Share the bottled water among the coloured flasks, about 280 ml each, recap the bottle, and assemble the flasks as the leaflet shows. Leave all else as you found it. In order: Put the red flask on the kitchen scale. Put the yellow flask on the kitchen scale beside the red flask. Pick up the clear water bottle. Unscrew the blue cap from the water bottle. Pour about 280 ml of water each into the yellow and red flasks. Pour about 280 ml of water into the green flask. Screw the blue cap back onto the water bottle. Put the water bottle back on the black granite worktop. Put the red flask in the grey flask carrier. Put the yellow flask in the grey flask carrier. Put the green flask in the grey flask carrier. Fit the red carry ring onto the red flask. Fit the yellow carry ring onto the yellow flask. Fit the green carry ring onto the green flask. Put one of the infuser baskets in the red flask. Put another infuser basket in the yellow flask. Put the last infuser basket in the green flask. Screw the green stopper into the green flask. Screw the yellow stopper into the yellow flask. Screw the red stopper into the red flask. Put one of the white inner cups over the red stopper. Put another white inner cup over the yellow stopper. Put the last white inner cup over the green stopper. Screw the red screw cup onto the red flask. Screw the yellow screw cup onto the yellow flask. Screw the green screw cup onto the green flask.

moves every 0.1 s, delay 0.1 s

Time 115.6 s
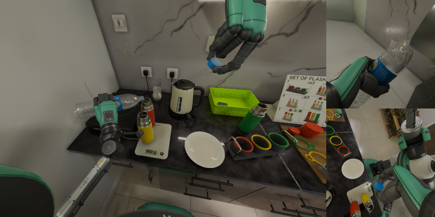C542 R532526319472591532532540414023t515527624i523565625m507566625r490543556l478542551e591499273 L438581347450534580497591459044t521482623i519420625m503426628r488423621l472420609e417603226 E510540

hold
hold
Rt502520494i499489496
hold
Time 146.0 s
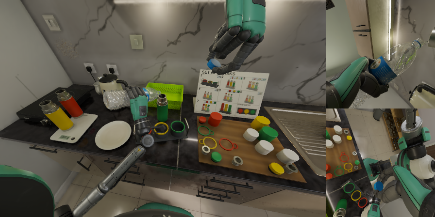C542 R532526319472591532532540414023t515527624i523565625m506565625r490543556l478542551e591499273 L464574355436499577466590473039t519480623i521421625m504429628r487427621l472422609e430608248 E510540

hold
L501498500499500501500
L501496500498500502500
L501494501498500503500
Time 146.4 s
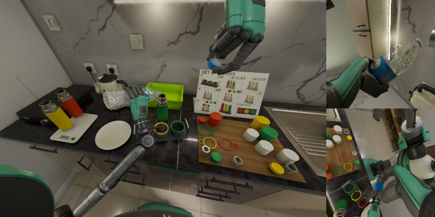C542 R532526319472591532532540414023t515527624i523565625m506565625r490543556l478542551e591499273 L465573355436499577465589472039t519480623i521421625m504429628r487427621l472422609e430608247 E510540

L501494501497500503500
L502493501497500504500
L503493502497501504500
L503493502497501504500
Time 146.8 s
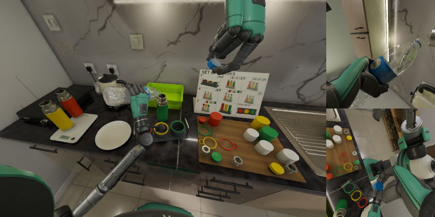C542 R532526319472591532532540414023t515527624i523565625m506565625r490543556l478542551e591499273 L465571355436499577460586468039t519480623i521421625m504430628r487427621l472422609e430608247 E510540

L502493502497500503500
L501495501498500502500
L501498500499500501500
hold
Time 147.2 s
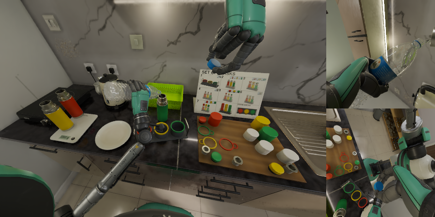C542 R532526319472591532532540414023t515527624i523565625m506565625r490543556l478542551e591499273 L466568356436499577456583465039t519480623i521421625m504429628r487427621l472422609e431609247 E510540

L500500500
hold
L500499500
Rt500519494i499490497m500492497
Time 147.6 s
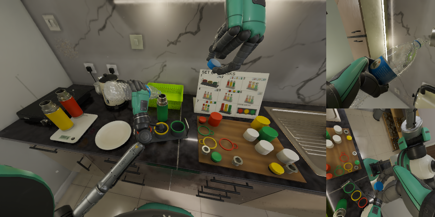C542 R532526319472591532532540414023t515527624i523565625m506565625r490543556l478542551e591499273 L466568356436499577456583465039t519480623i521421625m504429628r487427621l472422609e431609247 E510540

hold
hold
L500501500
L498504499502500497500
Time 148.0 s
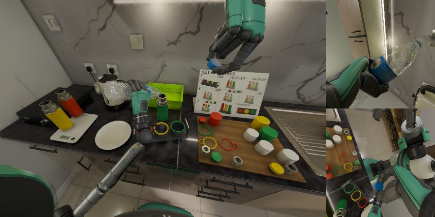C542 R532526319472591532532540414023t514527624i524565625m506566625r490543556l478542551e591499273 L466568356436499577456583465039t519480623i521421625m504429628r487427621l472422609e431609248 E510540

L496508497505500494500
L495511495507500492500
L495513495509500490500
Rt503519494i498490497m500491497 L495514495510499488500
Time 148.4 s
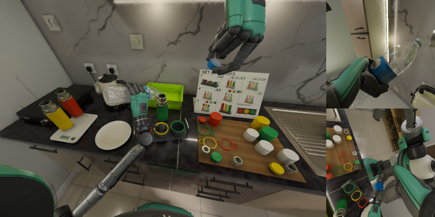C542 R532526319472591532532540414023t514528624i524565625m506566625r490543556l478542551e591499273 L465572355437499577464589472039t519480623i521421625m504429628r487427621l472422609e430608247 E510540

L495513496509499489500
L497508498506500493500
hold
hold
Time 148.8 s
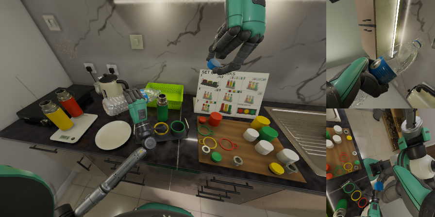C542 R532526319472591532532540414023t514528624i523565625m507566625r490543556l478542551e591499273 L463577354436498577476595482039t519480623i521421625m504429628r487427621l472422609e430608248 E510540

hold
hold
hold
hold
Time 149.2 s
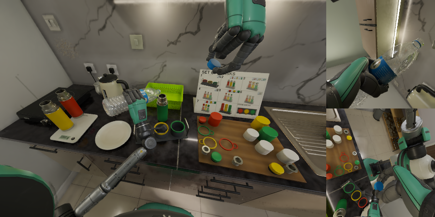C542 R532526319472591532532540414023t514528624i523565625m507566625r490543556l478542551e591499273 L463576354436498577476595482039t519480623i521421625m504429628r487427621l472422609e430608248 E510540

Rt504519494
hold
hold
hold
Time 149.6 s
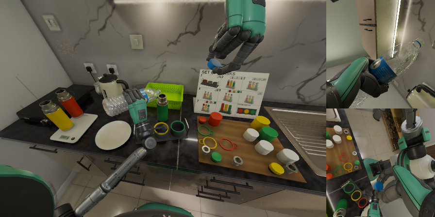C542 R532526319472591532532540414023t516527624i523566625m507566625r490543556l478542551e591499273 L463576354436498577476595482039t519480623i521421625m504429628r487427621l472422609e430608248 E510540

hold
hold
hold
hold
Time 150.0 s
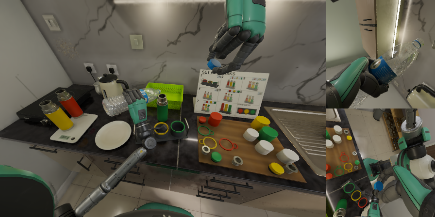C542 R532526319472591532532540414023t516527624i523566625m507566625r490543556l478542551e591499273 L463576354436498577476595482039t519480623i521421625m504429628r487427621l472422609e430608248 E510540

hold
hold
hold
hold
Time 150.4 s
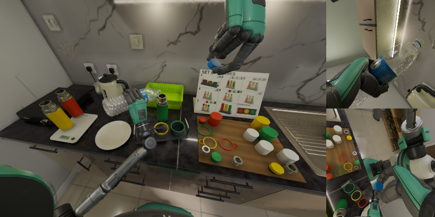C542 R532526319472591532532540414023t516527624i523566625m507566625r490543556l478542551e591499273 L463576354436498577476595482039t519480623i521421625m504429628r487427621l472422609e430608248 E510540

hold
hold
Rt501520494i498489497
hold
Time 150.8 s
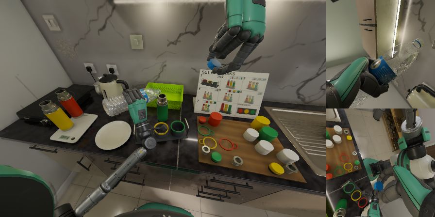C542 R532526319472591532532540414023t516527624i523566625m507566625r490543556l478542551e591499273 L463576354436498577476595482039t519480623i521421625m504429628r487427621l472422609e430608248 E510540

hold
hold
hold
hold
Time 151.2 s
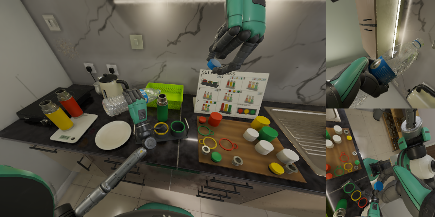C542 R532526319472591532532540414023t515528624i523566626m507566625r490543556l478542551e591499273 L463576354436498577476595482039t519480623i521421625m504429628r487427621l472422609e430608248 E510540

hold
hold
hold
Rt501519495
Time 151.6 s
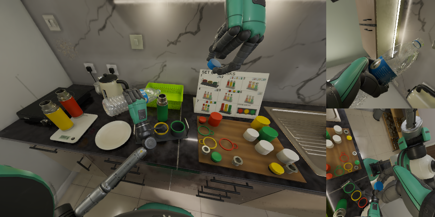C542 R532526319472591532532540414023t515528624i523566626m507566625r490543556l478542551e591499273 L463576354436498577476595482039t519480623i521421625m504429628r487427621l472422609e430608248 E510540

hold
hold
hold
Rt502518495i499491498
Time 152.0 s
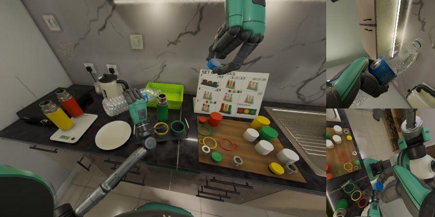C542 R532526319472591532532540414023t514527624i523565625m507566625r490543556l478542551e591499273 L463576354436498577476595482039t519480623i521421625m504429628r487427621l472422609e430608248 E510540

Rt502517495m500492497
Rt502516495
Rt502515495i499492497m500493497
Rt502514496m500493498
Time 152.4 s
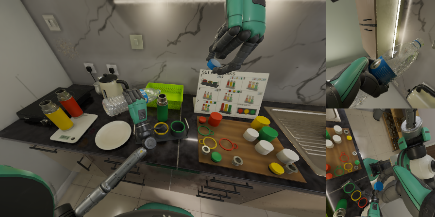C542 R532526319472591532532540414023t515527624i523565626m507566625r490543556l478542551e591499273 L463576354436498577476595482039t519480623i521421625m504429628r487427621l472422609e430608248 E510540

hold
Rt503521494i498490497m499491497
Rt503526491i498487496m499488495
hold
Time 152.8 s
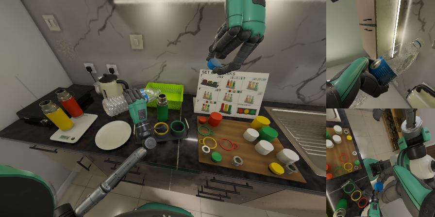C542 R532526319472591532532540414023t515527624i523565625m507566625r490543556l478542551e591499273 L463576354436498577476595482039t519480623i521421625m504429628r487427621l472422609e430608248 E510540

hold
hold
hold
Rt503523492
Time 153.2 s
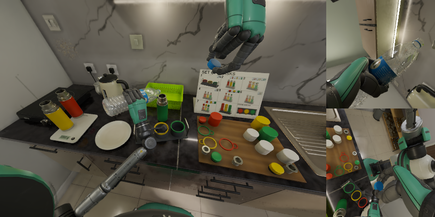C542 R532526319472591532532540414023t515528624i523565625m506566625r490543556l478542551e591499273 L463576354436498577476595482039t519480623i521421625m504429628r487427621l472422609e430608248 E510540

Rt502522493i498488497m500489496
Rt502521493i498489497m500490496
Rt502520494
Rt502518494i499490497m500491496
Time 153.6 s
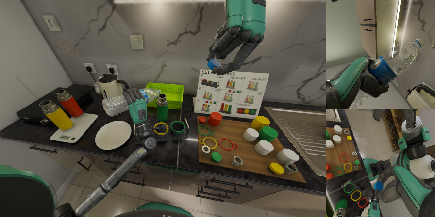C542 R532526319472591532532540414023t515528624i523566625m507566625r490543556l478542551e591499273 L463576354436498577476595482039t519480623i521421625m504429628r487427621l472422609e430608248 E510540

Rt502517495m500492497
hold
Rt502519495i498490497m499491497
Rt502521494i498489497
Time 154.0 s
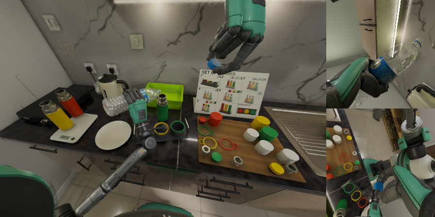C542 R532526319472591532532540414023t515527624i524565625m507566625r490543556l478542551e591499273 L463576354436498577476595482039t519480623i521421625m504429628r487427621l472422609e430608248 E510540

hold
Rt502520494m500490496
hold
hold
